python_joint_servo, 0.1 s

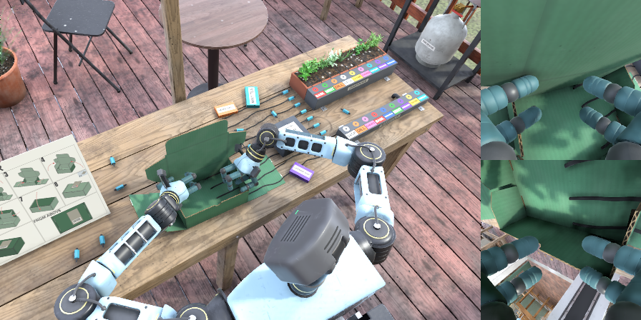R joints 78 44 -83 94 -64 68 -45, 461 -57 88, -17 62 -77, -11 -79 -61, 38, tips 19 -28 112, 19 27 111, -19 28 112, -19 -28 112. L joints 71 55 -87 115 -140 32 -17, 556 79 97, 66 -53 -53, -34 -84 42, 40, tips 19 28 112, 19 -28 112, -19 -28 112, -19 28 112. Torso joints 624. Base. Camera -77 274 1171, 48 -31 -82, -46 -88 7
right.servo_j([1.353, 0.767, -1.455, 1.642, -1.121, 1.184, -0.787])
right.gripper.move(0.038)
right.move_thumb(0.019, -0.028, 0.112)
right.move_index(0.019, 0.027, 0.111)
right.move_middle(-0.019, 0.028, 0.112)
right.move_ring(-0.019, -0.028, 0.112)
left.servo_j([1.248, 0.966, -1.524, 2.014, -2.451, 0.566, -0.294])
left.gripper.move(0.040)
left.move_thumb(0.019, 0.028, 0.112)
left.move_index(0.019, -0.028, 0.112)
left.move_middle(-0.019, -0.028, 0.112)
left.move_ring(-0.019, 0.028, 0.112)
torso.move(0.624)
base.move(0.000, 0.000, 0.000)

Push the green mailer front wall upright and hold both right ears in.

right.servo_j([1.366, 0.844, -1.503, 1.782, -1.338, 0.914, -0.632])
right.gripper.move(0.042)
right.move_index(0.019, 0.033, 0.114)
left.servo_j([1.221, 0.962, -1.519, 1.993, -2.481, 0.536, -0.272])
left.move_index(0.019, -0.028, 0.113)
left.move_middle(-0.019, -0.037, 0.115)
left.move_ring(-0.019, 0.027, 0.113)
